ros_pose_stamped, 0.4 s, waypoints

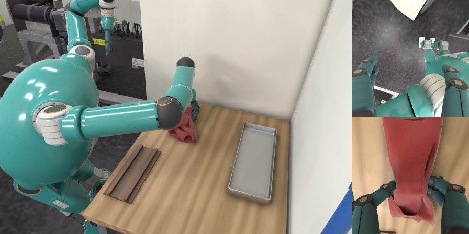R 509 -4 906, 1 -1 -100, 96 -29 1, 51, tips 0 -35 145, 12 34 147, -12 32 147. L 197 328 1099, -11 -1 -99, 0 -100 1, 126, tips 0 75 145, 12 -74 147, -12 -74 147. Base. Camera 340 -891 1583, 12 79 -60, 99 -14 1
right_pose: {position: {x: 0.5091, y: -0.0035, z: 0.9061}, orientation: {x: 0.802, y: 0.597, z: 0.002, w: 0.005}}
right_gripper: {position: 0.0510}
right_thumb: {thumb_x: 0.0000, thumb_y: -0.0351, thumb_z: 0.1449}
right_index: {index_x: 0.0115, index_y: 0.0336, index_z: 0.1467}
right_middle: {middle_x: -0.0115, middle_y: 0.0323, middle_z: 0.1466}
left_pose: {position: {x: 0.1973, y: 0.3280, z: 1.0993}, orientation: {x: 0.999, y: -0.001, z: -0.054, w: 0.005}}
left_gripper: {position: 0.1261}
left_thumb: {thumb_x: 0.0000, thumb_y: 0.0751, thumb_z: 0.1455}
left_index: {index_x: 0.0115, index_y: -0.0740, index_z: 0.1466}
left_middle: {middle_x: -0.0115, middle_y: -0.0740, middle_z: 0.1466}
base: {forward: 0.0000, left: 0.0000, turn_left: 0.000}

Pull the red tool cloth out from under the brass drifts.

right_pose: {position: {x: 0.5058, y: -0.0027, z: 0.9032}, orientation: {x: 0.801, y: 0.599, z: 0.000, w: 0.002}}
right_gripper: {position: 0.0350}
right_thumb: {thumb_x: 0.0000, thumb_y: -0.0309, thumb_z: 0.1445}
right_index: {index_x: 0.0115, index_y: 0.0260, index_z: 0.1461}
right_middle: {middle_x: -0.0115, middle_y: 0.0258, middle_z: 0.1460}
left_pose: {position: {x: 0.1973, y: 0.3279, z: 1.0997}, orientation: {x: 0.999, y: -0.001, z: -0.046, w: 0.006}}
base: {forward: -0.0004, left: 0.0002, turn_left: 0.000}
